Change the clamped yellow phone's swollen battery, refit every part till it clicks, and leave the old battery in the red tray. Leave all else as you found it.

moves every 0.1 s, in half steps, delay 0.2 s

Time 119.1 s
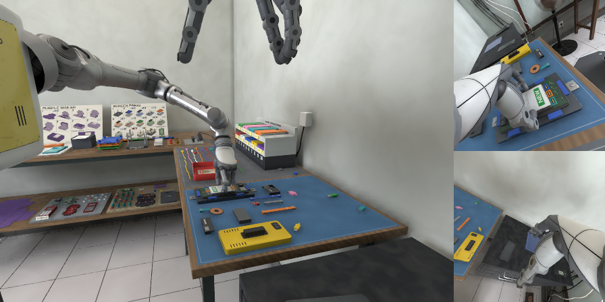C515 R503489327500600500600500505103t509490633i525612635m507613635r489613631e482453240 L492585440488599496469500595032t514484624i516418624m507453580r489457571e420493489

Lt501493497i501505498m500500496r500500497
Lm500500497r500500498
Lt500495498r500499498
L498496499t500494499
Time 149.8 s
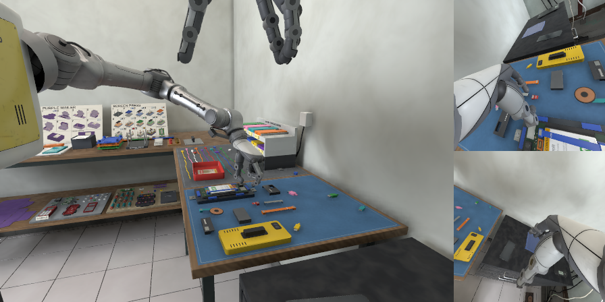C515 R503489327500600499600500505103t509490633i525612635m507613635r489613631e482453240 L515576427494599489430503572020t516475622i517424623m507453580r489456571e427494486

L524498484501540498500e554522468
L523502486503538499500
L523512486503538499500
L521522487501534498500
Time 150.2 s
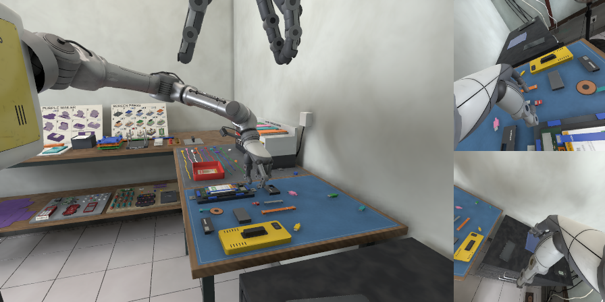C515 R503489327500600500600500505103t509490633i525612635m507613635r489613631e482453240 L521576424492599491453504588020t516475622i517424623m507453580r489456571e437497481

L515530489500526500500
L507532494500514500500
L502520496
L498506499503502499500
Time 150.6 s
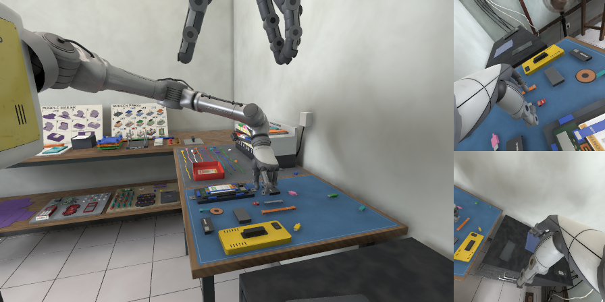C515 R503490327500600500600500505103t509490633i525612635m507613635r489613631e482453240 L525582422491599493473504596020t516475622i517424623m507453580r489456571e446504474

hold
L497498497
hold
hold
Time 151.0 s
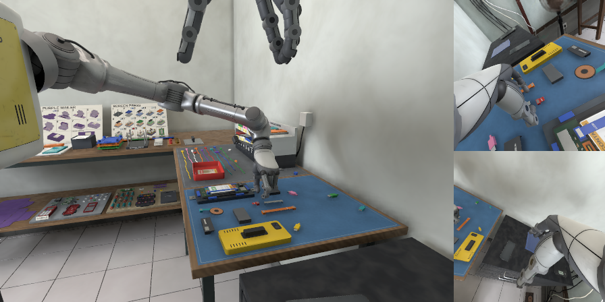C515 R503489327500600500600500505103t509490633i525612635m507613635r489613631e482453240 L525583422491599494475503597020t516475622i517424623m507453580r489456571e447506473

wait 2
Lt501496500i501503500
Lt501495500i501505500
Lt501495500
Lt501495500i500505500
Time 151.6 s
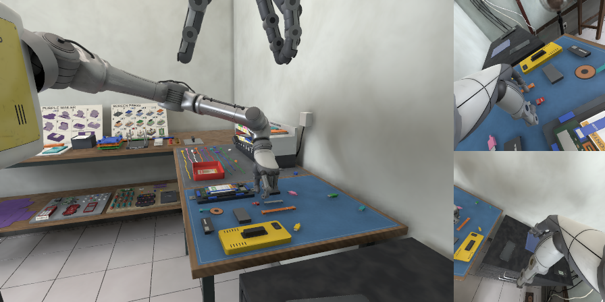C515 R503489327500600500600500505103t509490633i525612635m507613635r489613631e482453240 L525584422491599494475503597017t516473622i518425623m507453580r489456571e447506473

Lt501496500i500505500
Lt500497499i500503499m500500499r500500499
Lt500499500i500501500m499500500r500501500
Lt500498500i500501500m499500500r500500499
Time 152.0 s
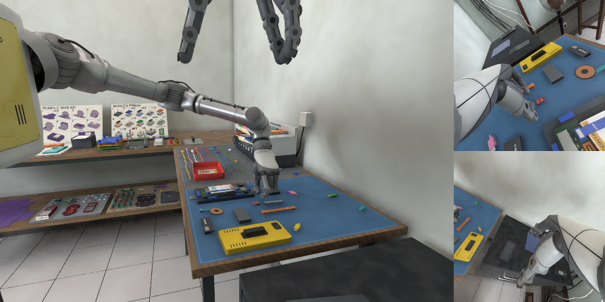C515 R503489327500600500600500505103t509490633i525612635m507613635r489613631e482453240 L525584422491599494475503597008t517467622i518431624m507453580r489456571e447506473

Lt500497500i500503500m500500498r500500498
Lt500499500i500501500m501500500r500499500
L493504497t500501500r500500501
L484516496500498500500m500500502
L483526495t500501500
L486528496
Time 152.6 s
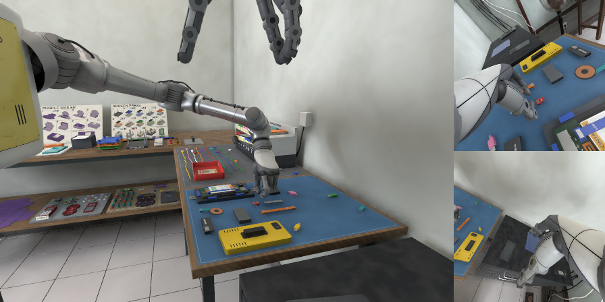C515 R503489327500600500600500505103t509490633i525612635m507613635r489613631e482453240 L525584422491599494475503597006t517465622i518433623m507453579r489456571e447506473

L493520497
L497508497
hold
hold
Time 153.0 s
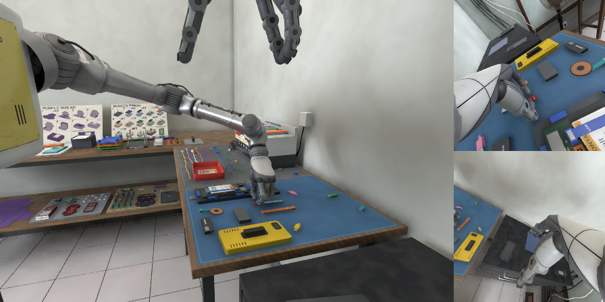C515 R503489327500600500600500505103t509490633i525612635m507613635r489613631e482453240 L522589421491599494474503597006t517466622i518433623m507453580r489457571e446509473

hold
Lt500497500i500503500
Lt501495500i501504500
Li501505500
Lt501495500i501505500
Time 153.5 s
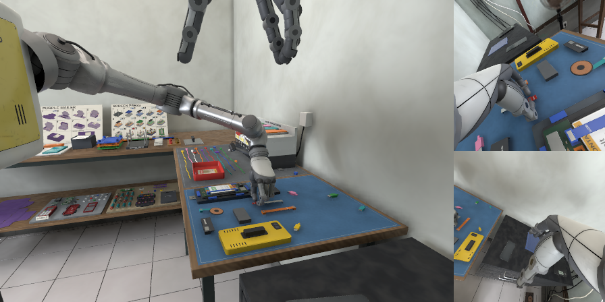C515 R503489327500600500600500505103t509490633i525612635m507613635r489613631e482453240 L522590421491599494474503597005t517465622i518434624m507453580r489457571e446509473

Lt501495500i500505500
Lt500499500i499500500
Lt500497498i500503498m500500499r500500499
Lt501496498i501504497m500500497r500500497
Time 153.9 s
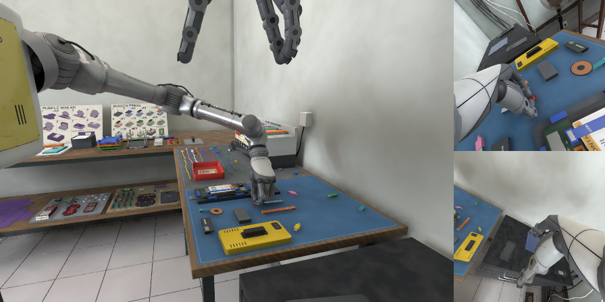C515 R503489327500600500600500505103t509490633i525612635m507613635r489613631e482453240 L522590421491599494474503597000t518461623i519437625m507453580r489457571e446509473

Li501505498m500500496
Lr500500497
Lm500500497r500500497
Lt500495498m500500497r500500497
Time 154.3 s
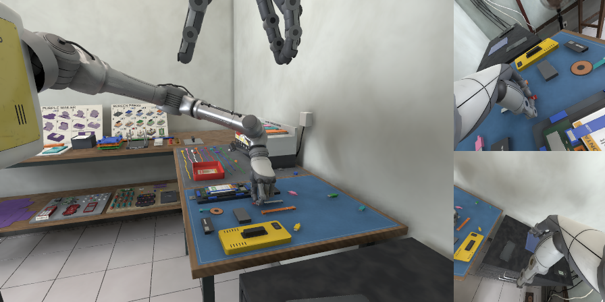C515 R503490327500600500600500505103t509490633i525612635m507613635r489613631e482453240 L522590421491599494474503597000t518461622i519437624m507453577r489457568e446509473

hold
Lm500499497r500499498
L498496499
L498492499
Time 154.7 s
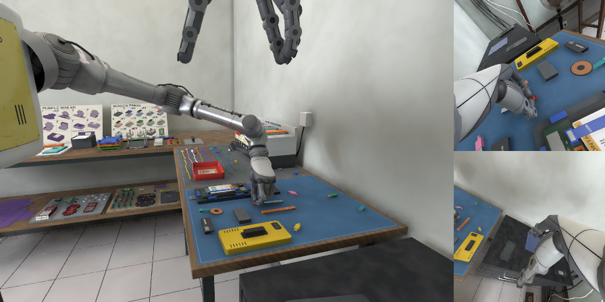C515 R503489327500600500600500505103t509490633i525612635m507613635r489613631e482453240 L522590421491599494474503597000t518461622i519437624m507453574r489457565e446509473

L499488497
L499486497
L497482497
L496480498e506488500
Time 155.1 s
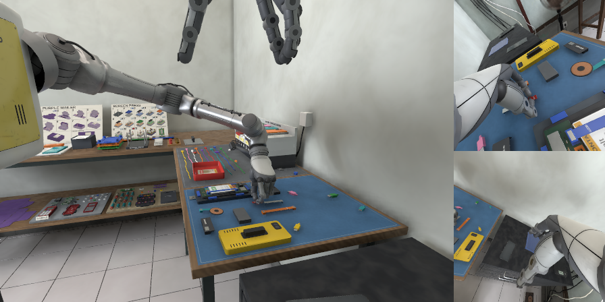C515 R503490327500600500600500505103t509490633i525612635m507613635r489613631e482453240 L522588421491599494474503596000t518461622i519437624m507452572r489456564e445509473

L498480499
L500484500
hold
hold
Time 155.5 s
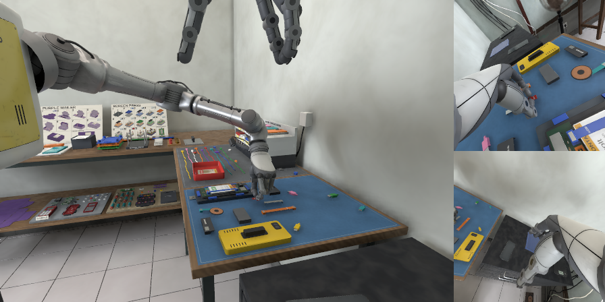C515 R503489327500600500600500505103t509490633i525612635m507613635r489613631e482453240 L522585421491599494474503597000t518461622i519437624m507452572r489456564e445506474

L497498497
hold
L495486502
L489466511
L475460533500498500500
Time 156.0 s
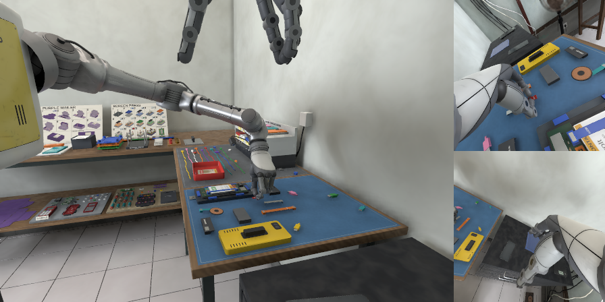C515 R503489327500600500600500505103t509490633i525612635m507613635r489613631e482453240 L522585421491599494474503597000t518461622i519437624m507452572r489456564e445506474

L455470561500496500500
L439484583499494502500
L435492592499494502500e439470537
L440504586501494503500
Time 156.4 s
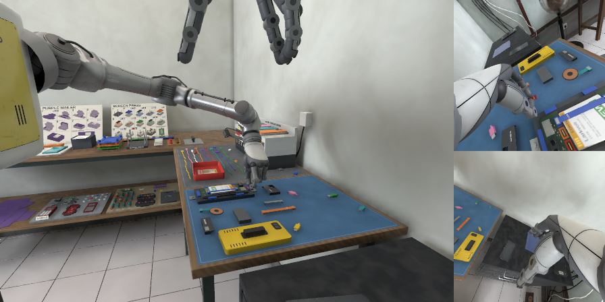C515 R503490327500600500600500505103t509490633i525612635m507613635r489613631e482453240 L516578430491599494472503596000t518461622i519437624m507452572r489456564e439501479

L448518572501494503500
L465528548
L482530523
L494522504t500495499i501505497r500499499
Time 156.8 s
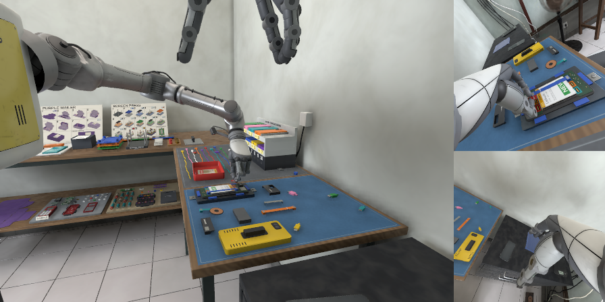C515 R503489327500600500600500505103t509490633i525612635m507613635r489613631e482453240 L505580447490599494468503595000t518461622i519437624m507452572r489456564e427496486

L499510497
L499500497
hold
hold
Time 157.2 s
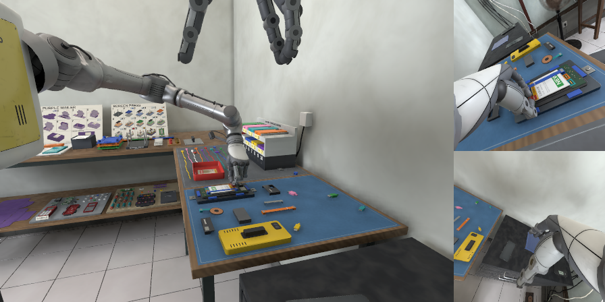C515 R503490327500600500600500505103t509490633i525612635m507613635r489613631e482453240 L504585449490599494468503595000t518461623i519437624m507452572r489455563e426498486

Lt500498499i500503499
Lt500501500i500501500
Li500499500
Lt500501500
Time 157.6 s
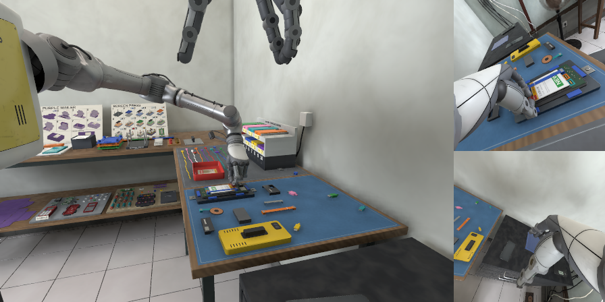C515 R503489327500600500600500505103t509490633i525612635m507613635r489613631e482453240 L504585449490599494468503595000t518461623i519437624m507452572r489455563e425498486

Lt500502500i500498500m500500501r500500501
Lt499504500i499496500m500501504r500501504
Lm500501506r500501505
Lm500500506r500501505
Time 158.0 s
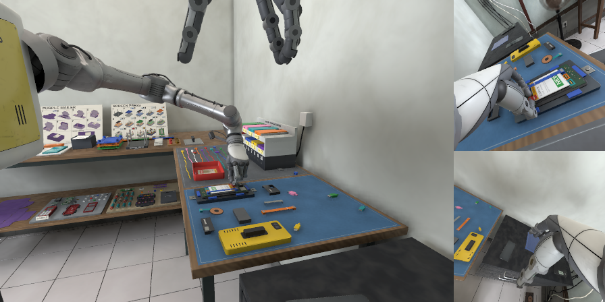C515 R503489327500600500600500505103t509490633i525612635m507613635r489613631e482453240 L504585449490599494468503595002t517463623i519436624m507452572r489455564e426498486

Lt500501499m500500502r500501504
Lm500500502
Lm500500502
L499496497r500500501
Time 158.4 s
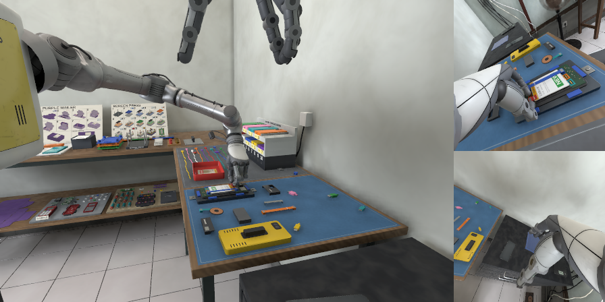C515 R503489327500600500600500505103t509490633i525612635m507613635r489613631e482453240 L504585449490599494468503595006t517466622i518433624m507453578r489456570e426498486

L499492497
L499486497
L496486498
hold
hold
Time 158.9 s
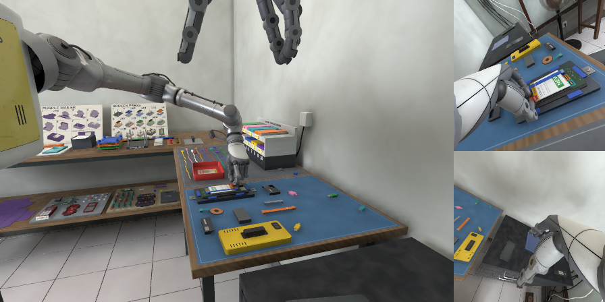C515 R503490327500600500600500505103t509490633i525612635m507613635r489613631e482453240 L504583449490599494468503595007t517466622i518433624m507453580r489456571e425497487

hold
L498498499504502500500t500499500i500502500
L497498501508504501500t501496500i501505500
L497500501510504502500
L497502501508502501500t501496500i501505500
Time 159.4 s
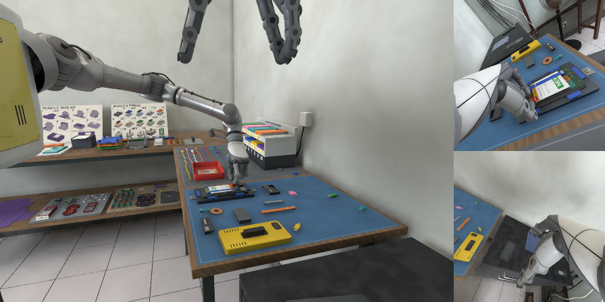C515 R503489327500600500600500505103t509490633i525612635m507613635r489613631e482453240 L503583449490599495468502595006t517466622i518433624m507453580r489456571e425497487

L497504501506502500500t500496500i500505500
L497504501504502500500t500496500i500505500
L498506499t500496501i500505500
L499506497t501496501i501504500
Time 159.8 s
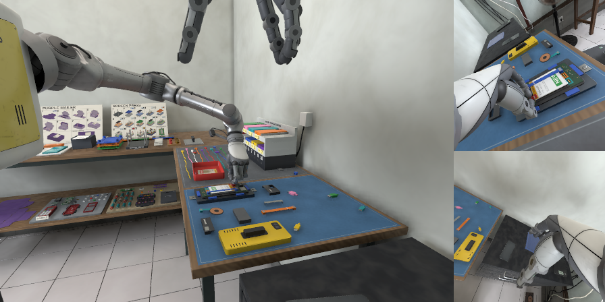C515 R503490327500600500600500505103t509490633i525612635m507613635r489613631e482453240 L503584450489599501470496595000t518461622i519439624m507453580r489456571e426496486

L498506499t501495500
L498508499t500496498i500502499
L496512498t500495498i500503499m500500497r500500497
L496514498t501494497i501504498
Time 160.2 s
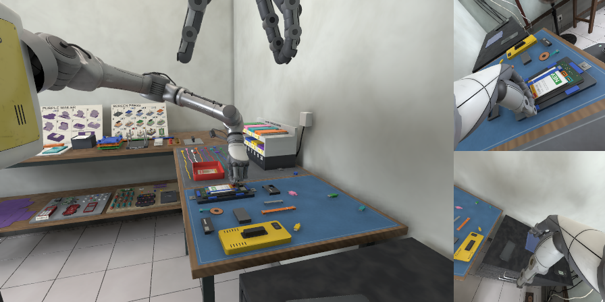C515 R503489327500600500600500505103t509490633i525612635m507613635r489613631e482453240 L503585450489599502471495596000t518458623i520444623m507453580r489456571e427497486

Lt501494498m500500496r500500497
Lm500500497r500500497
Li500503500m500500497r500500497
Lm500500497r500500497
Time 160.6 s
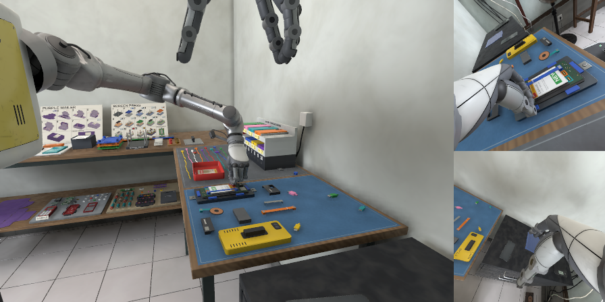C515 R503489327500600500600500505103t509490633i525612635m507613635r489613631e482453240 L503585450489599502471495596000t518458623i521445621m507453577r489456568e427498486

Lm500500497r500499497
hold
Lt501494498m500500498r500499498
L496506500t500497498i499499501m500500501r500500501
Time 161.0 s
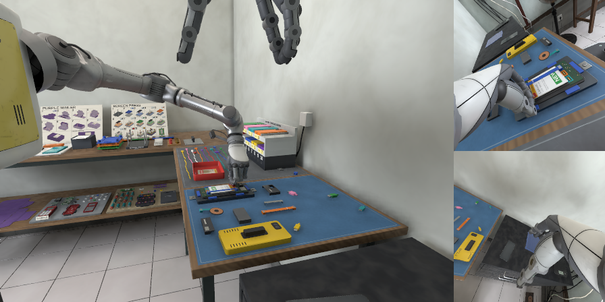C515 R503489327500600500600500505103t509490633i525612635m507613635r489613631e482453240 L503585450489599502471495596000t518458623i520446621m507453573r489456565e427498486

L496502500t499503499i498492502m499499504r500501505
L497498501t499507499i498488502m500500505r500501506
L498492499t499508500i498487502m500500503r500501506
L499484497i498487503m500500502r500500504
L498478495i499491502m500500502e504488500
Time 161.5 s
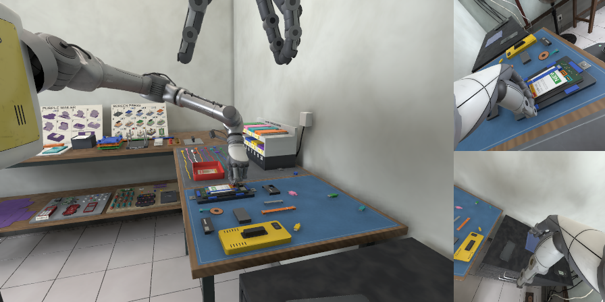C515 R503490327500600500600500505103t509490633i525612635m507613635r489613631e482453240 L503585450489599502471495596000t518461622i520442621m507453575r489456568e427497486

L504466491i500498501m500500502e509480499
L511456483i500502500m500500502
L533462462497498501500i500503500m500500502
L555476441496496500500
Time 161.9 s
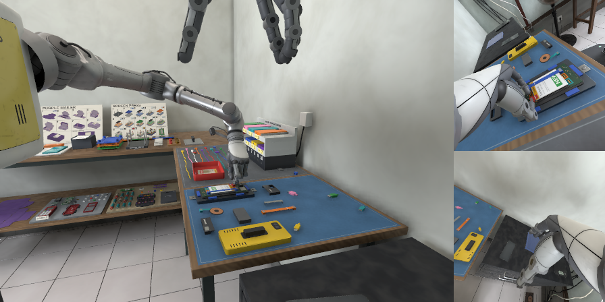C515 R503489327500600500600500505103t509490633i525612635m507613635r489613631e482453240 L504581450489599502471495596009t517466622i518429624m507453578r489456571e427494487

L568488426496496500500
L571494423496496500500
L572498422496496500500
L572498422494496498500
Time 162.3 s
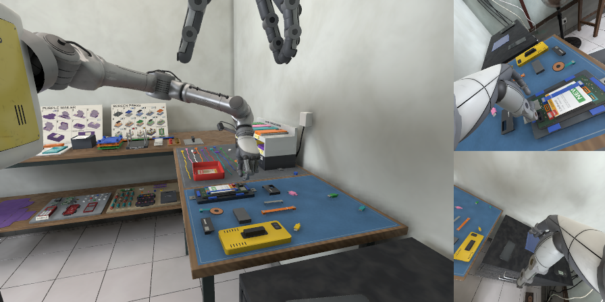C515 R503489327500600499600500505103t509490633i525612635m507613635r489613631e482453240 L514576439488599499469497595007t517466622i518432624m507453580r489456571e435496483

L569498423494494498500e571524445
L568500424496494498500e570520440
L564512429496496498500e566526436
L554526438496496498500e557534437
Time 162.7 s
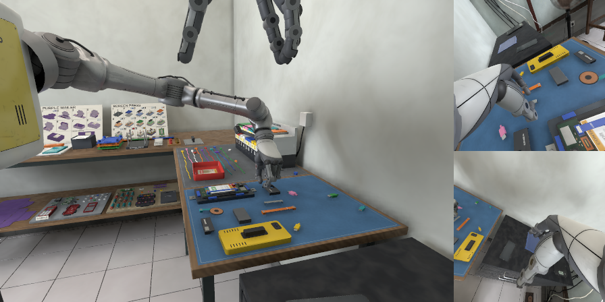C515 R503489327500600499600500505103t509490633i525612635m507613635r489613631e482453240 L529576423488599495466501594007t517466622i518432624m507453580r489456571e449502473

L533534462e537532453
L513536484e519526469
L499524497
hold
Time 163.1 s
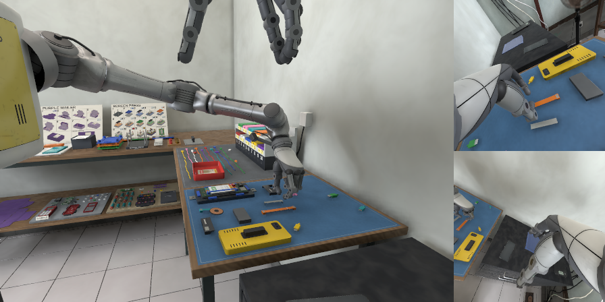C515 R503490327500600500600500505103t509490633i525612635m507613635r489613631e482453240 L541580411487599492464503593007t517466622i518432624m507453580r489456571e459507462

hold
hold
hold
L488508497500506500500
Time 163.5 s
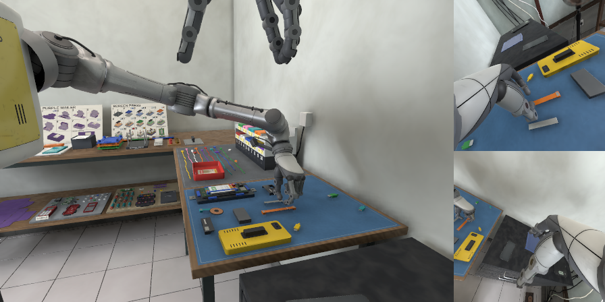C515 R503489327500600500600500505103t509490633i525612635m507613635r489613631e482453240 L541584411488599492464503593007t517466622i518432624m507453580r489456571e460509461

L480520496500512500500
L480528496500512500500
L488528497500508500500
L493518497
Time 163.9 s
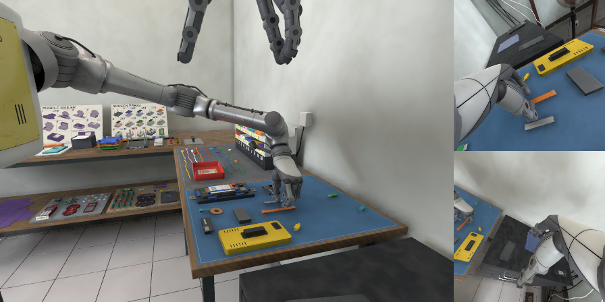C515 R503489327500600500600500505103t509490633i525612635m507613635r489613631e482453240 L539587411488599493468503595007t517466622i518432624m507453580r489456571e459510460

hold
hold
hold
Lt500497501i500504500
Lt501496501i501506500
